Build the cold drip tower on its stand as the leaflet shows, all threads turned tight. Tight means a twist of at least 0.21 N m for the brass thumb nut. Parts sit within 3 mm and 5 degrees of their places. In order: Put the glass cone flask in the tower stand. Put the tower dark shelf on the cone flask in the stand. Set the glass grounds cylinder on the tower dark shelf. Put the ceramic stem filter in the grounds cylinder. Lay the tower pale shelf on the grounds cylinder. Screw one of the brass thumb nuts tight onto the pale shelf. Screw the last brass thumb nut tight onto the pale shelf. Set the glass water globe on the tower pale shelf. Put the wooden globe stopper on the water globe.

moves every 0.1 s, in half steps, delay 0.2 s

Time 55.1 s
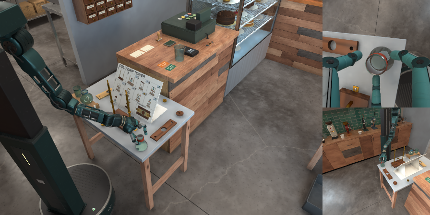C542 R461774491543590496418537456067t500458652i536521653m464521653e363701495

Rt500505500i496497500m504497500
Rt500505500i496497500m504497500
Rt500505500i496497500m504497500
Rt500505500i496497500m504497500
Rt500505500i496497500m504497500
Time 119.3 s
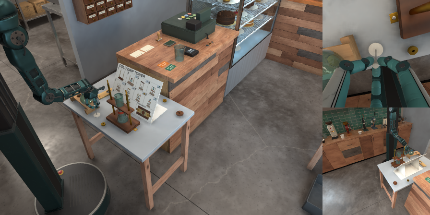C542 R377773564500600500506500400009t500486653i510506653m490506653e343693495

R500466500
R503442497
R508426494
R516410488
R524402482
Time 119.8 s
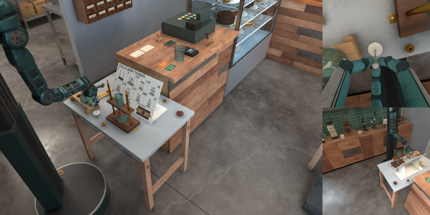C542 R377766564500600500506500400009t500486652i510506653m490506653e342693493

R534402476
R541404472
R548408470500502500500
R553410469
R559414469498502499500
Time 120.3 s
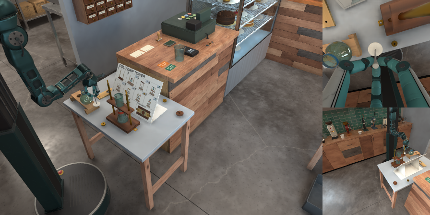C542 R384741559500600500506500400009t500486652i510506653m490506653e342693492

R563418468498504501500
R571424471498506501500
R577432472498506499500
R581446478500508500500
R584462485500512500500
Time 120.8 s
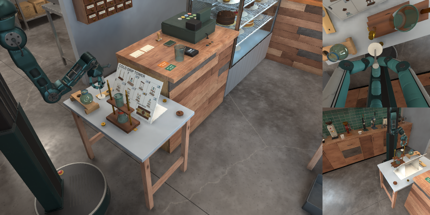C542 R400719551500600500502500400009t500486652i510506653m490506653e352692499

R583480493500514500500
R578496497498514499500
R559510498498510499500
R535516500501506498500
R516512501501504498500
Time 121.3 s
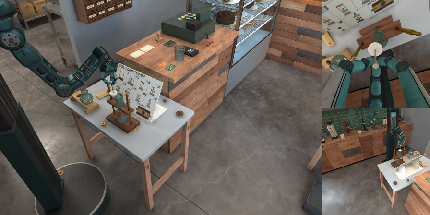C542 R421711547500600500492500400009t500486652i510506653m490506653e369686504

hold
hold
hold
R500506500498500499500
R499514502496500501500
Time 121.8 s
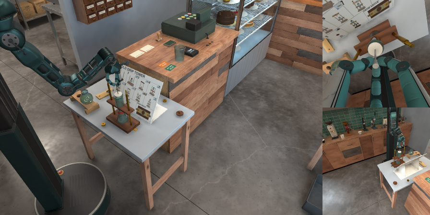C542 R426713547500600500489500401009t500486652i510506653m490506653e371685504

R499522502
R500526500
R498534499t500508497i487494493m513494493
R498538499
R500540500
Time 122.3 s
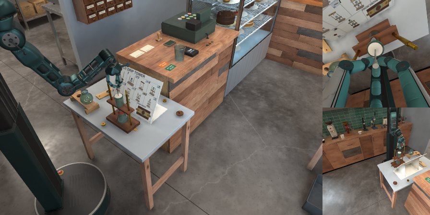C542 R426717547500600498489498401009t500486652i510506653m490506653e370686504

R502540501
R500542500
R500540500
R500532500
R500522500
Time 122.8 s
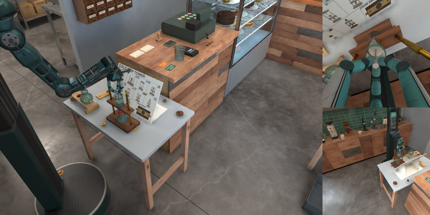C542 R426728547500600498489498401009t500486653i510506653m490506653e367687503

R498512499
hold
hold
R500500500t500506497i490495495m510496495
R502498501t500502499i497498498m503498498
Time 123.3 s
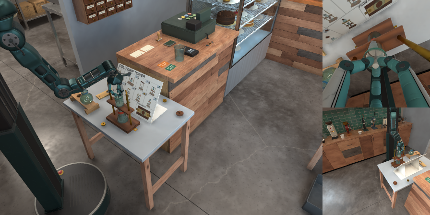C542 R426733547500600498489498401009t500486653i510506653m490506653e366688502

Rt500499500i501500500m499500500
R500494500t500499500i501501500m499501500
R498482499t500498500i502501500m499501500
R500472500t500498500m498501500
R500470500t500495500i506503500m495503500
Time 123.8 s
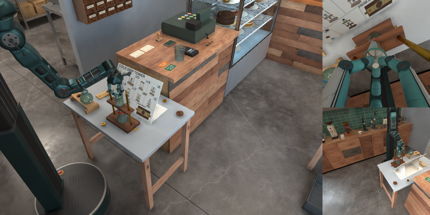C542 R426732547500600498489498401012t500484653i512507653m488507653e366688502

R500474500502498499500t500490500i510506500m490506500
R500484500505500497500t500486500i514508500m486508500
R498490499507500496500t500483500i516509500m484509500
R494478505506496493500t500482500i516510500m484509500
R486460513507492491500t500482499i517510499m483510499
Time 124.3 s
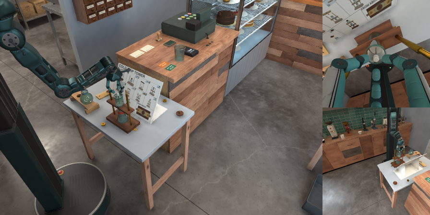C542 R426726547501600500489500401037t500472653i522513653m477513653e366687502

R476440526510486488500t500482499i517510499m483510499
R464430538512480487500t500483500i516509500m484509500
R456428545515476485500t500489500
R450434552515472485500m494504500
R444444559510470486500
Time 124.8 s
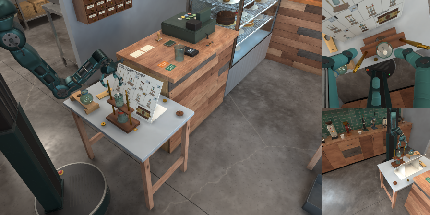C542 R420712553511599510501510401092t500445653i546527653m454527653e364688502

R439454566508470488500
R436464569503470488500
R435472573501468488500
R436476571498470487500
R439478568495472488500
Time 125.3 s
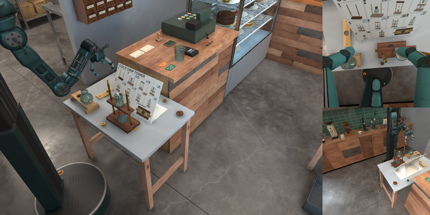C542 R405699570519596521530515406099t500441653i550529653m450529653e361688507

R453482555496478491500
R468488539498484493500
R482494518
R494498505
hold
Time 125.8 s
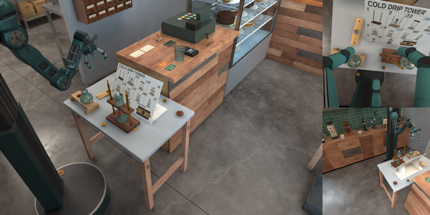C542 R392695585524595522549508413099t500441653i550529653m450529653e359686516

R502500499500498500500
hold
R500500500500500500500
hold
R500504500
R500510500e500510500
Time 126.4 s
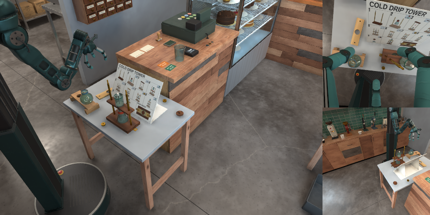C542 R392695585523595523550508414099t500441653i550529653m450529653e359686517

R500518500e500520500
R500526500e501528502
R500532500e502534501
R500540500e500540500
R500546500e499544498
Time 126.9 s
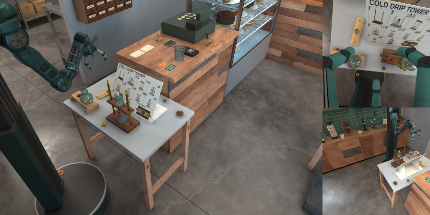C542 R392698585523595523550508414099t500441653i550529653m450529653e359690517

R500554500e495546494
R500550500e497544495
R500542500e499542498
R500540500e500540500
R500540500e500542500
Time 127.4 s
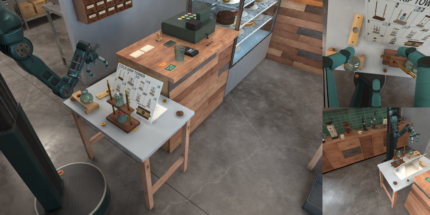C542 R392711585523595523550508414099t500441653i550529653m450529653e358701516

R500542500e500542500
R500540500e502542501
R500542500e500542500
R500540500e500542500
R500542500e500542500
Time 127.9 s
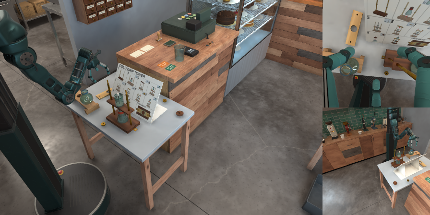C542 R392722585523595523550508414099t500441653i550529653m450529653e358712516

R500542500e500542500
R500540500e500542500
R500540500e500542500
R500542500e500542500
R500542500e500542500
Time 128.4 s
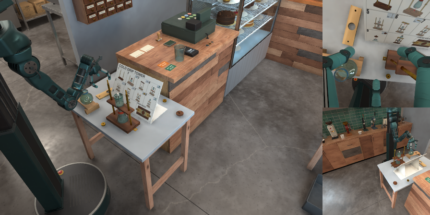C542 R392733585523595523550508414099t500441653i550529653m450529653e358723516

R500542500e500542500
R500540500e500542500
R500542500e500542500
R500540500e500542500
R500540500e500542500
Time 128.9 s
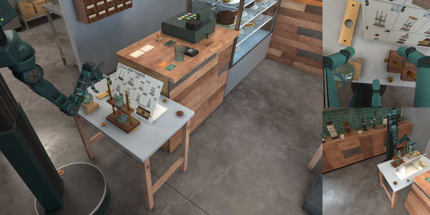C542 R392744585523595523550508414099t500441653i550529653m450529653e358734516

R500540500e500542500
R500542500e500542500
R501544498e500542500
R501542498e500544500
R500542500e500544500
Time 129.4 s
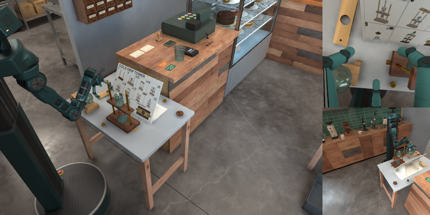C542 R392755585523595523550508414099t500441653i550529653m450529653e358745516

R500544500e500544500
R500544500e500544500
R500542500e500542500
R500540500e500540500
R500538500e500540500
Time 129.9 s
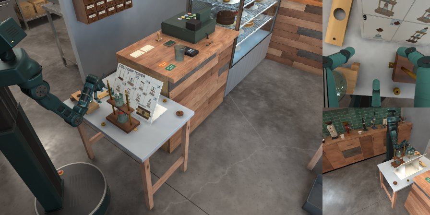C542 R392767585523595523550508414099t500441653i550529653m450529653e358757516

R500538500e501540502
R500534500e503540505
R500526500e505536506
R500518500e503524505
R500510500e500512500
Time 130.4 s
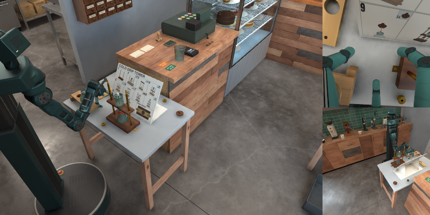C542 R392777585523595523550508414099t500441653i550529653m450529653e359767516

hold
R500502500
hold
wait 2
R493486517500494500500
R485468537500488500500
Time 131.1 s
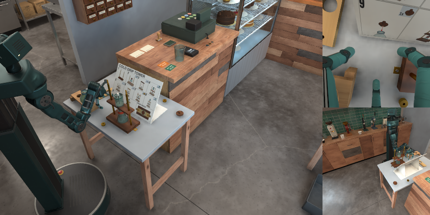C542 R392779585523595523550508414099t500441653i550529653m450529653e359770517

R477450560500484500500
R470442575498480501500
R465444584496478505500
R464454589496476507500
R465474592493480510500
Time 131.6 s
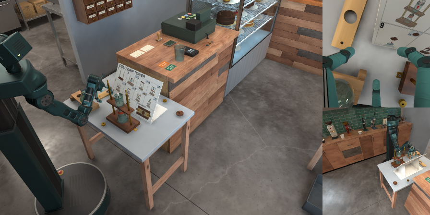C542 R388770596521595524559508420099t500441653i550529653m450529653e363764529

R468494591488484513500
R474514584485488515500
R485526575483492514500
R502534557485496510500
R520540539486502506500
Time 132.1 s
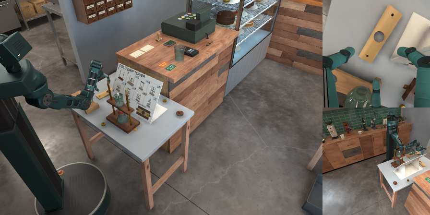C542 R379765620507598517571507430099t500441653i550529653m450529653e365748548

R540550522486506504500
R555556510489510503500
R551554502491510502500
R535546500493506502500
R517526499
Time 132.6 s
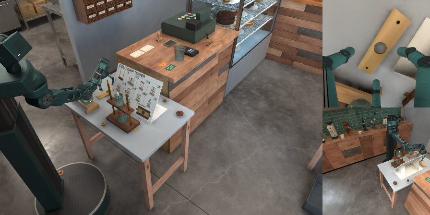C542 R385776629501600503569502428099t500441653i550529653m450529653e370736556

R504508499500502500500
hold
hold
R499522502
R499544502
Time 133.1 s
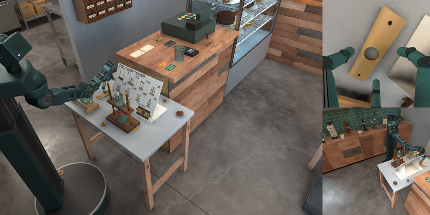C542 R389783629500600500567500425099t500441653i550529653m450529653e372733557

R498548499
R500538500502498499500
R500522500
hold
hold
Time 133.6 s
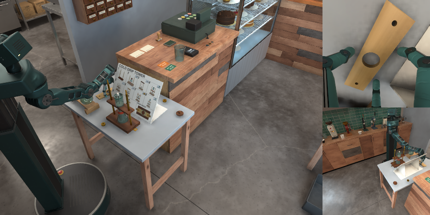C542 R389791629500600500567500426099t500441653i550529653m450529653e372734556

Rt500503500i499499500m502499500
Rt500506500i497498500m504497500
hold
Rt500504500i496498500m505497500
Rt500504500i496498500m505497500
Rt500504500i496498500
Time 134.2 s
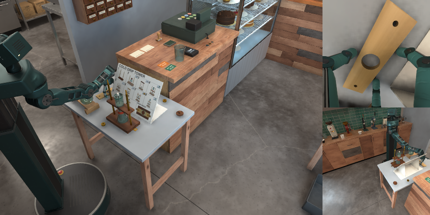C542 R389792629501600501567500426093t500447653i548528653m452528652e372734556

Rt500504500i496498500m504497500
Rt500505500i496498500m504497500
Rt500505500i496498500m504497500
Rt500505500i496498500m504498500
Rt500499500i496497500m500500501
hold
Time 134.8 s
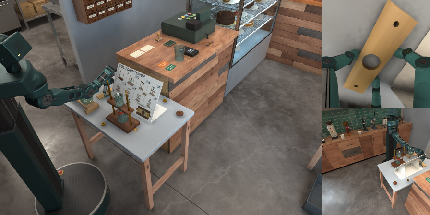C542 R389792629501600501567500426081t500453653i543525653m457525652e372734556

Ri496497500
Rt500504499i497498499m504498499
Rt500512498i490494498m512493498
Rt500518496i482490495m520488495
Rt500520496i481489495m521487495
Rt500522496i481489495m518489495
Rt500522496i485491496m515490496
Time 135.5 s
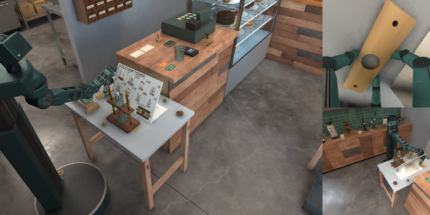C542 R389792629500600500567500426071t500452652i536521652m464521652e372734556

Ri487491496m513490496
Ri488490496m512490496
R500498500i488490496m512490496
R500490500i488489496m511489496
R500480500i489489496m511489496
R498472499500502500500i489488496m511488496
R494472498500504500500i489488496m510488496
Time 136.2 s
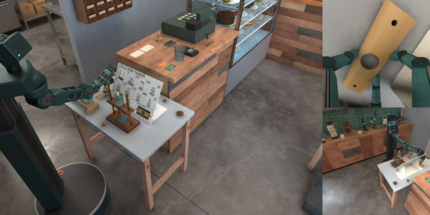C542 R389791629500600501567500426068t500451652i534520651m466520651e372734556

R488480497498506501500i490487496m510487496
R486488498498506501500i490487496m510487496
Ri490486496m509486496
R496498499500502500500i491486496m509486496
Ri491486496m509486496
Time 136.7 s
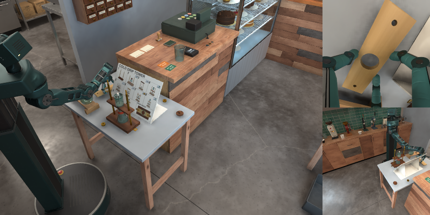C542 R387786628500600500564500423068t500451652i534520651m466520651e371736556

Ri492486496m508486496
Ri492486497m508485497
R502494501i492485497m507485497
R502488501i493485497m507485497e502488501
R500480500i493485497m507485497e500478500
R500472500i494485497m506485497e500470500
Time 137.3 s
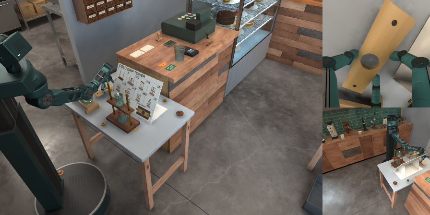C542 R387786628500600500564500423068t500451652i534520651m466520651e370736556

R498466499i494485497m506485497e500466500
R500458500i494485497m506485497e500460500
R500450500i494485497m506485497e500456500
R501446498i494485497m506485497e502456501
R501450498i494485497m506485497e500456500
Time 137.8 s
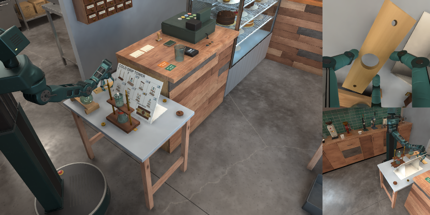C542 R387778628500600500564500423068t500451652i534520652m466520651e370728556

R500452500i494485497m506485497e500456500
R500456500i494485497m506485497e500456500
R500456500i494485497m506485497e500456500
R500456500i494485497m506485497e500456500
R500458500i494485497m506485497e500458500
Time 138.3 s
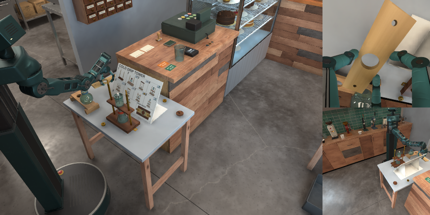C542 R387764628500600500564500423068t500451652i534520652m466520651e370716556

R500460500i494485497m506485497e500460500
R500462500i494485497m506485497e500460500
R500458500i494485497m506485497e500460500
R500460500i494485497m506485497e500460500
R501460498i494485497m506485497e501460498
